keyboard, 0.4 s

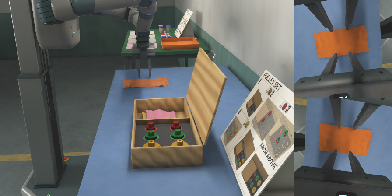R -34 510 1837, 0 99 14, 100 0 1, 48. L -35 512 1948, 0 99 -14, -100 0 -2, 48. Base. Camera 1379, -1 33 94, 100 4 0

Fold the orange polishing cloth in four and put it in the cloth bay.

R> d1 f11 w3 L> f11 s1
